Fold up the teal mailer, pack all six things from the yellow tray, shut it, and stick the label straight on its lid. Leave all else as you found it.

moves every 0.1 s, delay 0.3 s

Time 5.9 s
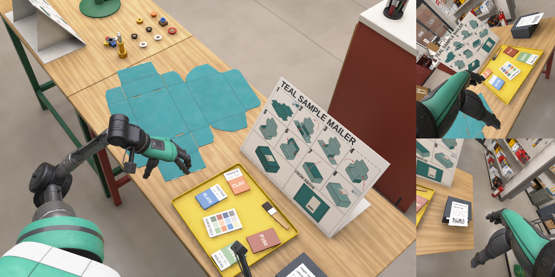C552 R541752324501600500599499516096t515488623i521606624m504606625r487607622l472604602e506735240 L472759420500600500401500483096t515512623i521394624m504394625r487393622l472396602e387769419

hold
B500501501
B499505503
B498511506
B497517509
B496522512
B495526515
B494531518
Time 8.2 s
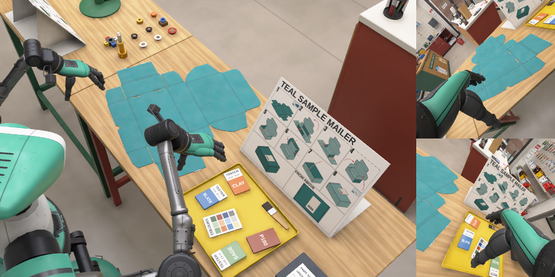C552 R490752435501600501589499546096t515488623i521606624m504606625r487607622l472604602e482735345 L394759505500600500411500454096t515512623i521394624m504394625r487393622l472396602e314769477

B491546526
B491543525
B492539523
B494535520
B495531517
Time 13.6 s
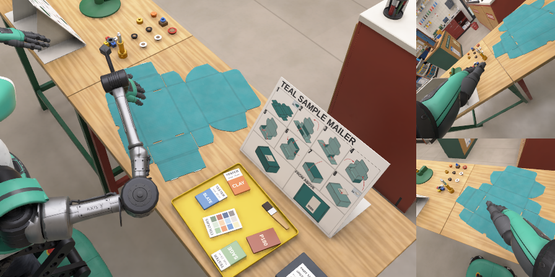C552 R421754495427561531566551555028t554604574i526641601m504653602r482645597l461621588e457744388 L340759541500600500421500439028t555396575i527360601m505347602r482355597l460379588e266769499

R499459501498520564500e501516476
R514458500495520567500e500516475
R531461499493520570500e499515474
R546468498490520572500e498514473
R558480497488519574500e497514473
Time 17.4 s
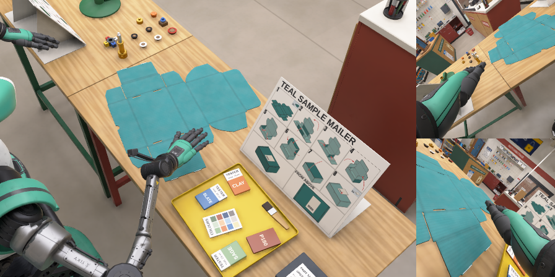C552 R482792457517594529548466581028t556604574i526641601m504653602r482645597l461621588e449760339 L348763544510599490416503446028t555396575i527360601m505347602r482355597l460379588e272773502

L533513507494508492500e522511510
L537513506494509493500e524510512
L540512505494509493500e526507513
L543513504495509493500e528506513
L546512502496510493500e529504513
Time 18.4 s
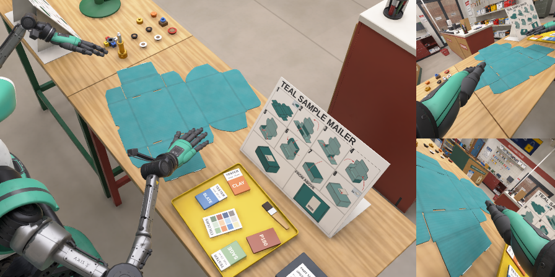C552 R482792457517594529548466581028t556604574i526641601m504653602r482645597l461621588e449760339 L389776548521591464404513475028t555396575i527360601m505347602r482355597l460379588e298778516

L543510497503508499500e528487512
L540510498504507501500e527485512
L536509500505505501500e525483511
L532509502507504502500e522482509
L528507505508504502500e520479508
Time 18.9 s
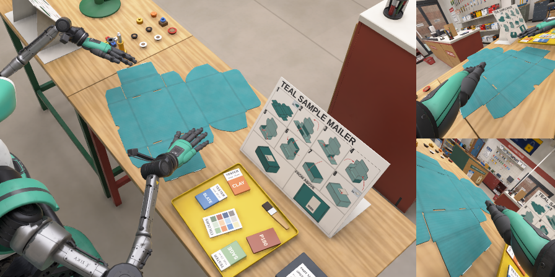C552 R482792457517594529548466581028t556604574i526641601m504653602r482645597l461621588e449760339 L413782547516592463401513491028t555396575i527360601m505347602r482355597l460379588e315772524

L523506508509503503500e519478508
L519505512509502503500e516479507
L515504515509501503500e514479506
L512502517509500503500e512480504
L508499518510500502500e510481503
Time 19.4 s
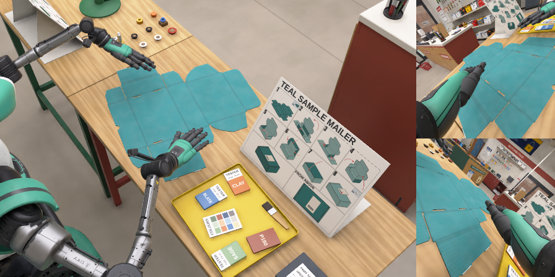C552 R482792457517594529548466581028t556604574i526641601m504653602r482645597l461621588e449760339 L426786551508597475400508499028t555396575i527360601m505347602r482355597l460379588e326761528

L505498518509500502500e508482503
L503497518508499502500e506483502
L501497517508499502500e505486502
L500495516507499502500e504488501
L499497513505499502500e503491501
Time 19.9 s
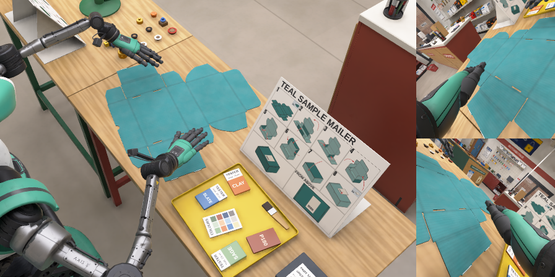C552 R482792457517594529548466581028t556604574i526641601m504653602r482645597l461621588e449760339 L430786561502600491400502500028t555396575i527360601m505347602r482355597l460379588e332751529

L500497510504499501500e502493501
L500498506503499500500e500496500
hold
L499499500
hold
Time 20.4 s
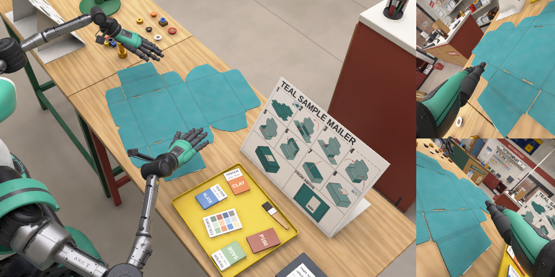C552 R482792457517594529548466581028t556604574i526641601m504653602r482645597l461621588e449760339 L430785568500600500400500498028t555396575i527360601m505347602r482355597l460379588e334746530

hold
R500502500499500500500 L500502500
R499511499495500503500 L499515500
R497522497491500506500 L497530500
R497528497488500507500 L497538501
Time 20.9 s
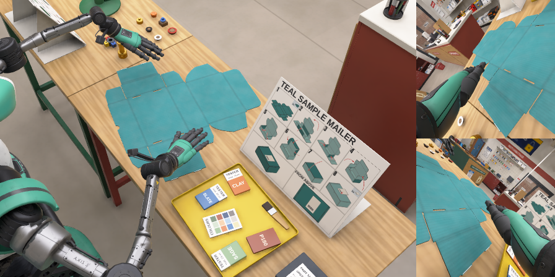C552 R482793457517594529548467581028t556604574i526641601m504653602r482645597l461621588e449760340 L430785568500600500400500498028t555396575i527360601m505347602r482355597l460379588e333746530

R497528498489500506500 L497537501
R498522498493500504500 L498528500
R499516498 L499518500
R499512499 L500512499
R500512500 L500512499
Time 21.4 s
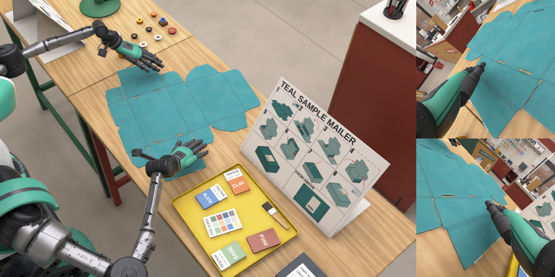C552 R480806456507599512551486585028t556604574i526641601m504653602r482645597l461621588e450763345 L429802569500600500400500498028t555396575i527360601m505347602r482355597l460379588e332753529

R500513500 L500513500
R500512500 L500512500
R499509499 L500507500i500497496
Ri501501498 Li500497496
Ri501501498 Li500497496
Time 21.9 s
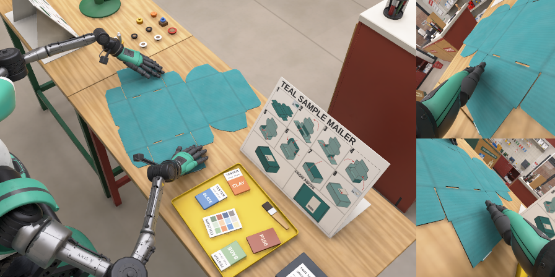C552 R480812456507599513551485585029t556604574i526643598m504654601r482645597l461621588e449765345 L429808569501600500400501498028t555396575i527359601m504346601r482355597l460379588e333756528

Li500497495m500502502
Rm500498502 L499503499i500497495m500502503
R494503497i502500498 L493502494i500497495e490496503
R489501494497499501500i502500498 L486501488500499502500i501497495m500503504e479495505
R486501491498498501500i502500498m500497503 L481500484500498502500i501498495m502503504e472496504
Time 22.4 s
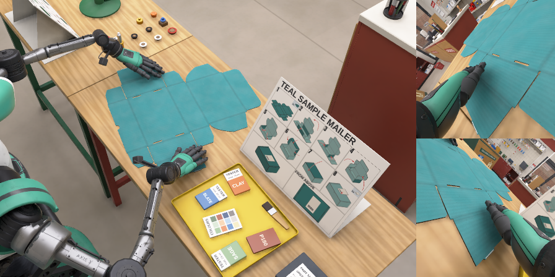C552 R480812455508599514551484585030t556604574i526644597m504655600r482645597l461621588e449765344 L428809568502600500400502498030t555396575i526358599m504345600r482355597l460379588e332757528

R485501489498497501500i502497501m501497504 L478500481499498502500e470496503
R485501487498497501500i502501496m502497504 L476501479499498502500i500499498m503503504
R485502485498496501500i501500497m502497504 L474501479499498502500i500500501m503503503
R484502485498496501500i501502495m502496504 L473501478499498501500i500502504m504503504
R483501485499496501500i500501500 L472501477500498501500i500502502
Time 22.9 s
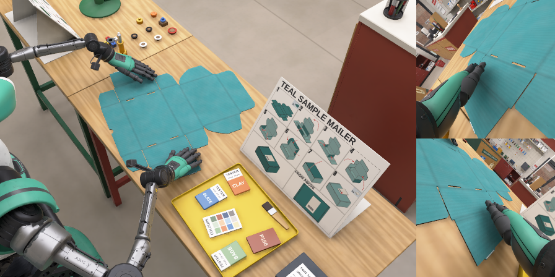C552 R473812451507599513549485586030t556604574i527644596m503655600r482645597l461621588e448763339 L419809560501600501400501494031t555396575i527355594m503344599r482355597l460379588e317754530

R483501484499496501500i499501500m503495505 L471501476500497502500i500501501m504505505
R483501483499497501500i499501501m503495506 L471501475499497502500m503507506
R482501484499497501500i499498504 L472501476499497501500
R483501484498496501500m503495506 L472502476499498502500m501504504
R484502485498496501500 L473502477499498502500m501505505
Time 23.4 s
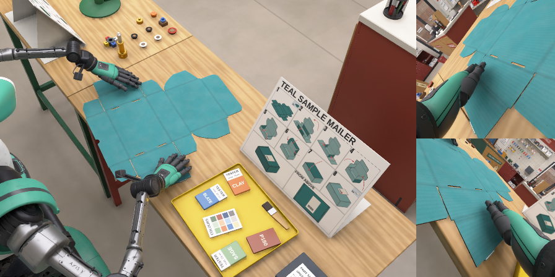C552 R465812443507599514543485589031t556604574i527646593m504654600r482645597l461621588e444758330 L404809549501600501401502488029t555396575i527357597m505346602r482355597l460379588e299750528

R484502486499497501500 L474502478499497502500
R484502487499497501500 L476502479
R486502487498497501500m503494506 L478503481499498502500m502505505
R488502489498497501500 L481503483
R490502491 L484503486499499502500
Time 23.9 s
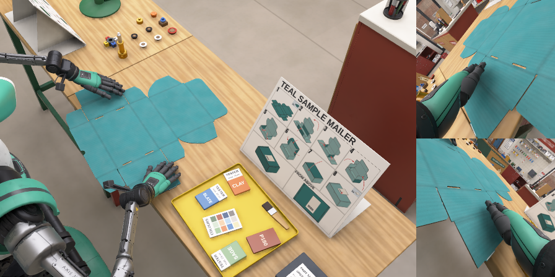C552 R457812436506599514539484591030t556604574i527644596m504654601r482645597l461621588e441751323 L391809537502600501401502483029t555396575i527357597m504348602r482355597l460379588e285744523

R493502495499498501500 L491502491m502504505
Rm503494506 L496502496
Lm502505506
Rm503494507 Lm503504505
Rm503494507 Lm503503504
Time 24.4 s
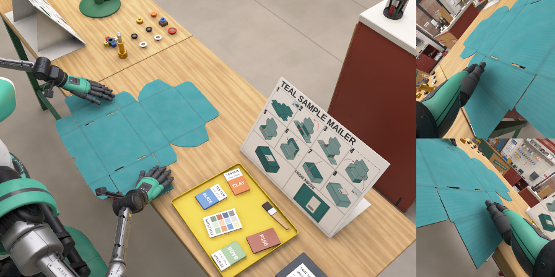C552 R453812432505599515536484592030t556604574i527644596m504653602r482645597l461621588e439747320 L385809532502600501402502481029t555396575i527357597m504347602r482355597l460379588e279740520

R499502499 L498503501
Rm503495506 L498503502
L499502500m502503503
L501502498m501503503
Rm503496505 L501502498
Lm502503504
Rm503495505
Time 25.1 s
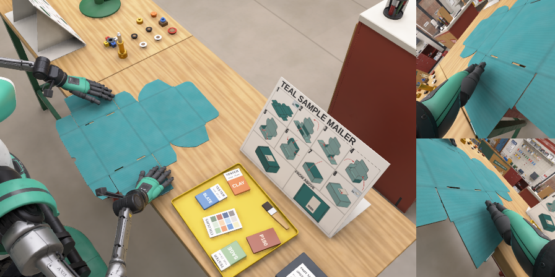C552 R453812432505599515536484592030t556604574i527644596m504654602r482645597l461621588e439747320 L384809532502600501402502481030t555396575i527357597m505346602r482355597l460379588e279740520

hold
Lm502503503
Rm503496504 L499502501
Rm503495505 L499502502m503503503
L500502500
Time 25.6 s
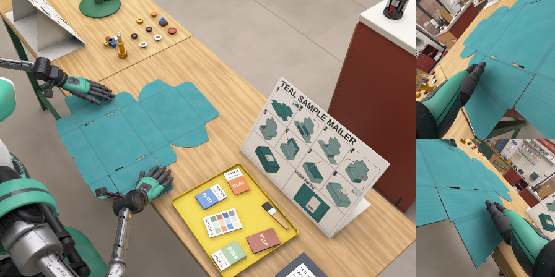C552 R453812432505599515536484592030t556604574i527644596m504654602r482645597l461621588e439747320 L384809532502600501402502481030t555396575i527357597m504346602r482355597l460379588e279740520

Rm503494505 L501502498m501504504
hold
hold
Rm503496505l499503497
hold
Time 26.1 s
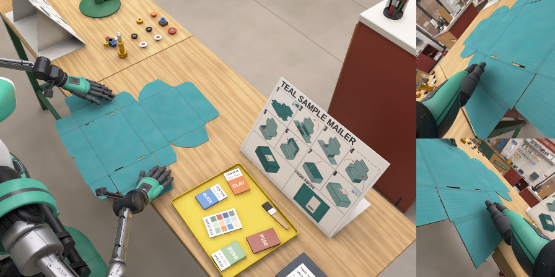C552 R453812432505599515536484592030t556604574i527644596m504653602r482645597l460621587e439747320 L385809532502600501402502481029t555396575i527357597m504347602r482355597l460379587e279740520

R500499500498499500500l500502498 L499499498
R508485501499497500500i499499500m503494506 L495483495499503502500
R519473503500494500500 L492468491500507502500
R532478507503489500500m499500500l500499501 L492471485500512501500m500499499
R542492511505485499500i500501500m497504496 L493485479500517501500m499497497
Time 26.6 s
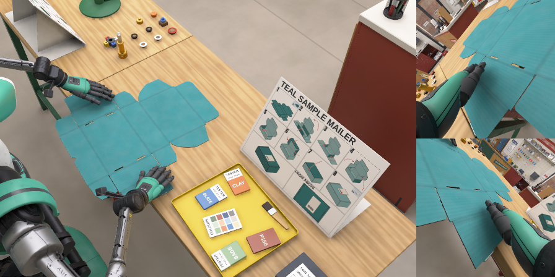C552 R454810432505599514534485593028t556604574i527643597m506650605r482645597l460624584e439746320 L384806531501600500402501482028t555396575i527357597m506349604r482355597l460379587e278739519

R548501513506484499500i501500500m497505495 L495495477500519500500
R549503514506484499500l500499500 L496499477499519500500m499498498l500498497
R547506517506484499500l500499500e515525529 L495500477499518500500
R544511520506484499500i500501500l500499500 L494499476500518500500
R539520522506485499500l499503496 L494500476500519501500
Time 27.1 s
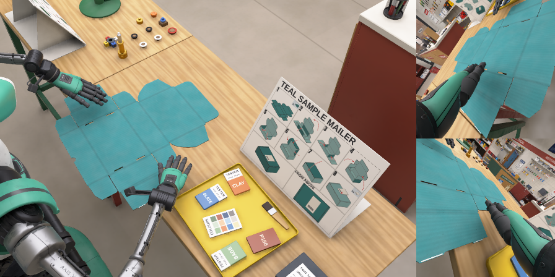C552 R476805438501597523510477597029t556604574i527643597m504653603r482645597l461621588e443752327 L380798520500600500401500512029t555396575i527357597m505347602r482355597l460379587e275735517

R532525523505488499500 L495500477499519501500
R519518515502493499500i500500499 L495500477499518500500
R507507505i500499500 L495500477499518500500
L494499476500518500500
Ri500499500 L494499476500519500500
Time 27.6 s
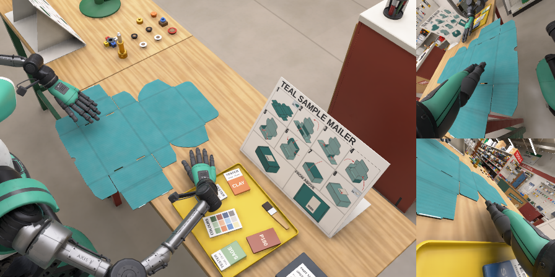C552 R494814449495595531487469594029t556604574i527644597m504653602r482645597l461620589e450767348 L378798507500600500410500545029t555396575i527357597m505346602r482355597l461379588e275736517

Ri500499500 L494500477500519500500
Ri500503496 L495503478499518500500
L495515480499514500500
L494527484500510500500
L496525491502506498500
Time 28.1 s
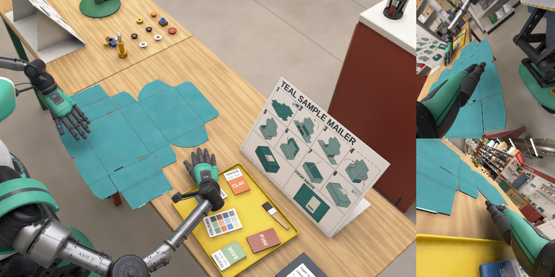C552 R495814449496595530487469594027t556604574i526639603m504653602r482645597l461620589e450767348 L375798495500600500431500572029t555396575i527357597m505346602r482355597l461379588e278738520

L499516497503502496500
R500499500 L500512500503500495500
Ri500499500 L500512500503500495500
Ri500503496 L500512500504500495500
R499500502 L500511500504500496500
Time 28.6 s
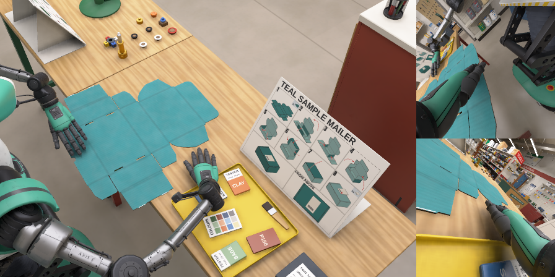C552 R495814449496595530487470594028t556604574i526641601m504653602r482645597l461620589e450767348 L373809491505600504439500579030t555396575i527357597m505346601r482355597l461379588e279740520

R492500513i501505494 L500507500503500497500m500501501
R485500525500499500500
R482499531500498500500l500503496e504502517 Lm500502502
R482499532500498500500i500499500e504502518
R482499532501498500500e503503519
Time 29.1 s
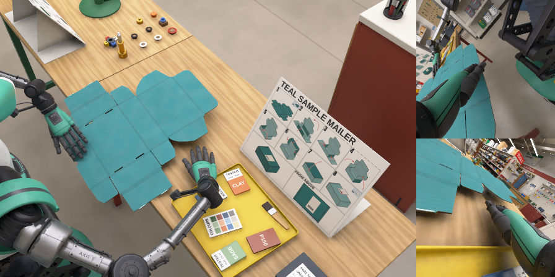C552 R492814454496595530486469594028t556604574i526641600m504653602r482645597l460620589e450768351 L374814491512599509439500579030t555396575i527357597m504346601r482355597l461379588e278739519

R482500532501498500500i500503496
R482499532500498499500l499502497
R482500529
R489499518
Lm499500500
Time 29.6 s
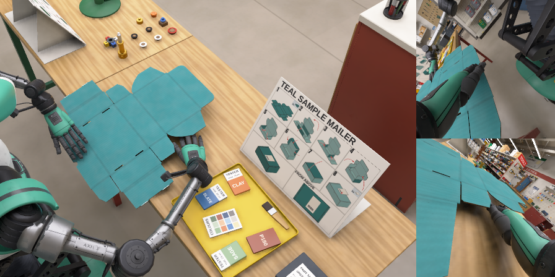C552 R482814471494595530483469594027t555604574i526640601m504653602r482645597l461621588e452769362 L374814491511599509439500579029t555396575i527357597m505347602r482355597l461379588e278739519

hold
Ri500499500
R500500500i500503496 L500497500499499501500
L500487501497500503500
L501476501496500506500
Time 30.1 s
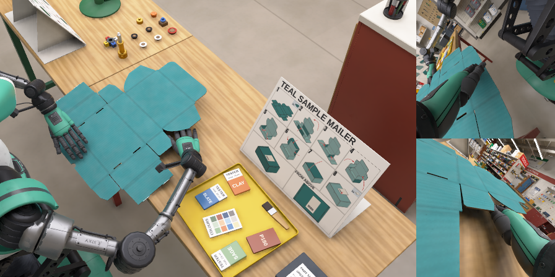C552 R479814476495595530482469594028t555604574i526640601m504653602r482645597l461620588e452770365 L374814491511599509439500579029t555396575i527357597m504347602r482355597l461379588e278740519

L504472499494498506500m500499499
Ri500499500 L507475498493496505500
Ri501503496 L513486495493492500500
L518498492494487496500
L520504491495485494500
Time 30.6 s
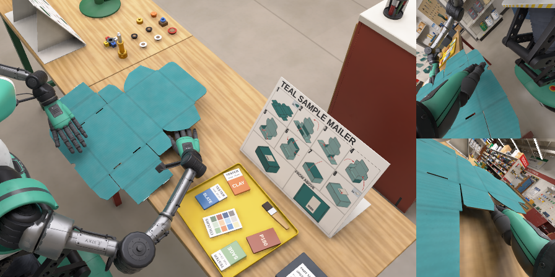C552 R479814476495595530482469594028t555604574i526640601m504653602r482645597l461620588e452770365 L375803490503600500436502577029t555396575i527357597m504347602r482355597l461379588e280740520

Rm500501500 L521506491495485493500
L521506490495485492500
Ri500499500 L520506489494485492500
Ri500503496m500501499 L520506490494485492500
Ri500503496m500501498 L520509490495485492500
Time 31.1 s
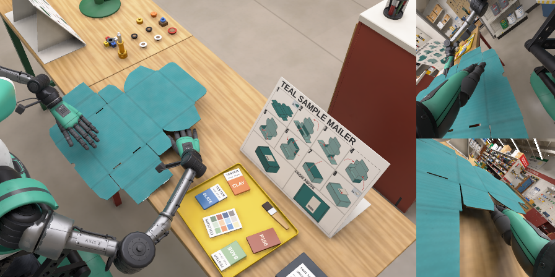C552 R479814476495595530482469594028t555604574i527641600m504654602r482645597l461620588e452770365 L386804486514599492420516558029t555396575i527357597m504346602r482355597l461379588e282742522

L519515490496487492500e511512505
L517521490496489493500e513517504
Rm500501498 L512523493498492494500
Rm500501498 L505523496499496497500
Rm500502497 L500522499
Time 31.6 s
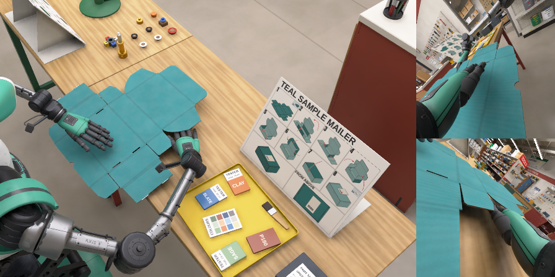C552 R479814476495595530482469594027t555604574i526640601m504652604r482645597l461620588e452770365 L397811480529595488411532534029t555396575i527357597m504346602r482355597l461379588e287749524

L500521500
Rm500503496 L499518500r500501501
Lm501503504r501503504
Lr501505506l499501501
Rm500503495 Li500503503m501505506l500504504
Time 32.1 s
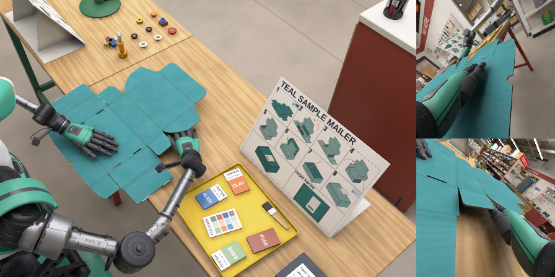C552 R479814476495595530482470594027t555604575i526640601m504651606r482645597l461621588e452770365 L399820479536593488413538531032t555396575i527355595m504343597r482351593l460376584e288755523

Rm500504494 Li500503504m501505507r501506507l499502501
R501499510501496500500 Lm501506507l500504503
R500501525502491501500t501500499m501504493 Lm501507508r502507508l499502501
R495501534503489501500m501504493 Li500504505m502508509r502507508l500504503
R489500534504488501500m500504493 Lr502507508l499501499
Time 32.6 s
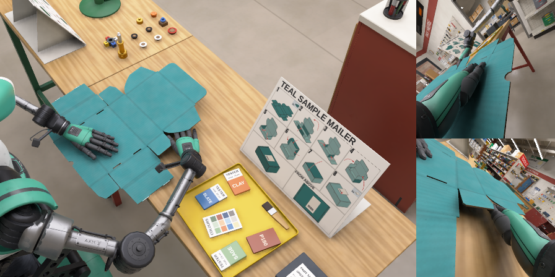C552 R480814477494595530481469593027t555604575i526640601m504651605r482645597l460621588e452770367 L399820479537592488413539531032t555396575i526355595m504343598r481352593l460376584e288755523

R488495526505490501500i501504495m500502497 L498510500498501508500i501503504m502508509r502508509l499501498
R490491516506493502500t500500501m500500499 L497510499494502510500i501502503m501508509l499500497
R488483509505493502500i500499500 L498510500494502510500i500503503m501509510r501509509l499501499
R483474507504489502500i500499500m500500499e503493506 Li499506505r501509510l498501498
R480472504503487501500t501500500m500501499e505490505 Li499506505m501510511l497501500
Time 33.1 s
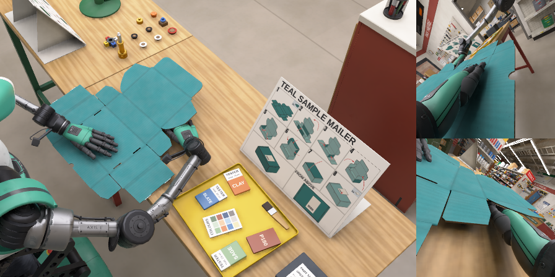C552 R475813491485592537465461585027t556604574i527641600m505651605r482645597l460621588e450773384 L399819479536592484413539531031t555396575i527357597m504344599r483352594l461375582e289754523

R482480499501487501500t500500499i500505494m500501499 Li500499498m501510510r500509510l497502502
R484485496500488500500t501500499l500499501 Li500497495m501510510r499510512l496503504
R485487495499488500500t500500499m500502498l500502497 Li500495493m501511510r498511513l496504505
R482488492498487499500t503500499 Lm500510510r498512514l495504506
R477491487498485498500m500502497 L501514501499500511500i500496495m500510510r498514515l495505507
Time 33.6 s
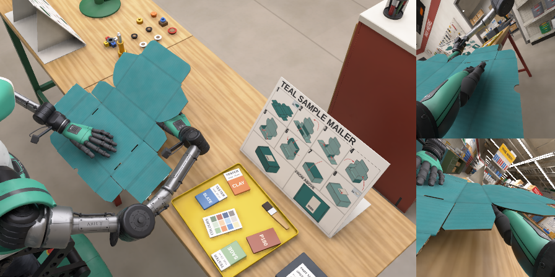C552 R465802492475590537449456574026t554604575i526640601m505650607r482645597l460620588e451769387 L398819479537591481414541531027t555396575i527362603m505346600r484351591l462373577e289753524

R474497482497486497500t508498498i500499500m500503496 L502514502m499511510r497514516l494506508
R474502478497489497500m500501498 Lm499509509r497515516l494508510
R474508477497493497500i500499500m500501499 Lm498508507r496516517
R476513477497497497500t513497498i501505494e502504472 Lm497505505r496519519l492509511
R479519479498499498500t517496498e501505471 Lr495518518l491510512
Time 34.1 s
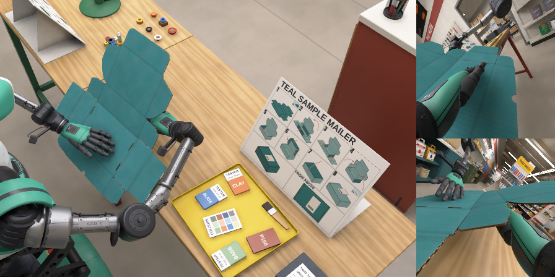C552 R452798484472592526432462562023t545606575i526638603m505650606r482645597l461621588e452769384 L397818478539590481416543533025t555396575i526360601m507352607r485351592l464371576e288752524

R482522482500501499500t519496498m500502498 Lm497502502r494519518l489510513
R487519487501501500500t522495498 Lm497499500r494519518l488511513
R493508494501500500500t523495497m500501498 Lm497498498r493520518l487513514
Rt525494496m500501498 Lm498496496r493519517l485513513
Rt523494496 Lm499493493r492518516l484513513
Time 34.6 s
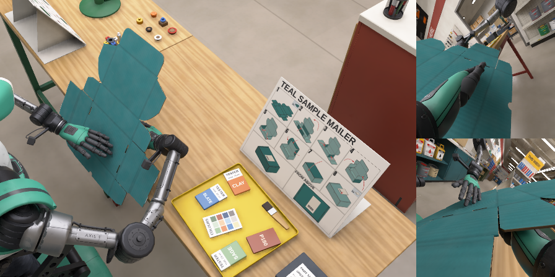C552 R443807474474594523432466565024t541607575i526640601m505652604r482645597l461621588e451772371 L397818477541589482418545535023t555396575i526360601m505356611r487354596l468372579e287752523

R501494504502498499500t524494495m500501499 Lm501493493r491517515l483514513
R507483509503499499500t527492495i500499500m500501499 Ll482514512
R518477517503500499500t528492494i500503496 Lm502498497r490516513l481514511
R528476523502501500500t525492493m500502498 Lm501499499l480514511
R534484525502505501500t522493492m500503496 Lr489515512l479515511
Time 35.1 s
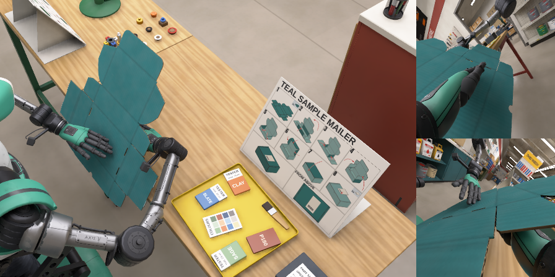C552 R444805475475594523433466566027t550603578i526640601m505651606r482645597l461621588e452772372 L397817477542589482418545536027t555396575i526360601m503348603r488357600l468374582e287752523

R536493523502509501500t516496492m500501498 Lr488514512l478516511
R536503516501513501500t510499492l500499501 Lr488514511
R535510509501515501500t506501491i500499500l499502497e501498499 Lr487513510l479516510
R532513499500514500500t504502492i501503496m500501499 Ll480516509
R529511489500512500500t502502494m500501499 Lr489512510
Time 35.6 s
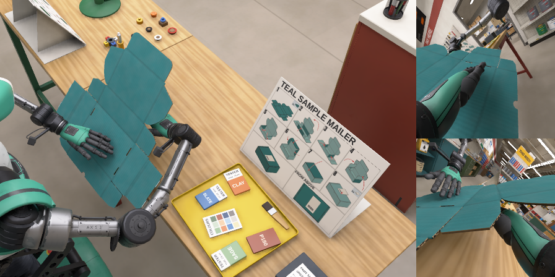C552 R460799486478594527442465574034t570596575i526641600m505650607r482645597l461621588e452768383 L398817477540590483418544536028t555396575i526360601m504347602r484358600l462377585e288752524

R525510482500511500500t499503495 Lr491511509l484515507
R524509480500510500500t499503495m500502498 Ll486514507
R519507485500507501500t499501498 Lr493510508l487513507
Rt498502497i500499500 Ll488513507
Rt497501500i500503496m500503496 Lr494509508l489511506
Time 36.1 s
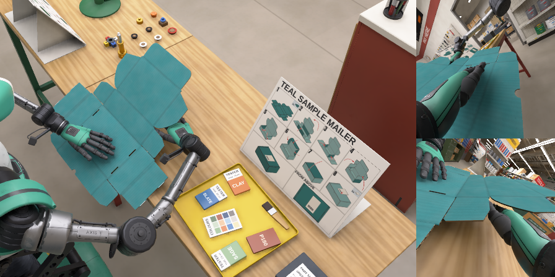C552 R473805480486594531459466585029t566601569i527641600m505650607r482645597l460621588e453769374 L398818477538591483417542537028t555396575i526360601m504347602r480358600l455380586e289753524

R502501502t495503499i500503496m500501498 Ll490512508
Rt498501501 Lr495509509l491512508
R502500501t499501500m500501499 Lr496510509
Rt499501500m500501499 Ll493512508
Rt498501500 Lr497509509
